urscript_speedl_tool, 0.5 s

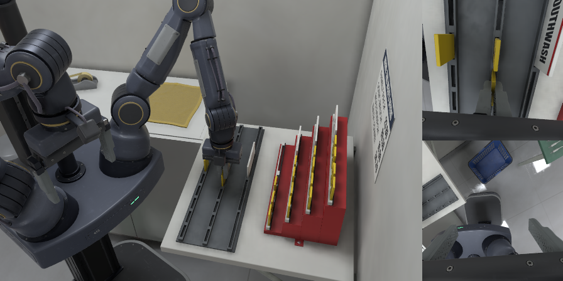R -251 502 496, 0 100 0, -64 0 -77, 110. L -14 926 893, 0 100 0, 97 0 -24, 4. Base. Camera 978, -4 66 75, 100 6 0

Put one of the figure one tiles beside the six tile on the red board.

speedl(in_tool([0.000, 0.000, 0.000, 0.00, 0.00, 0.00]), a=5) # right
rq_move(0) # right
speedl(in_tool([0.003, 0.014, -0.103, 0.00, 0.00, 0.00]), a=5) # left
rq_move(255) # left
set_base([0.000, 0.000, 0.000])
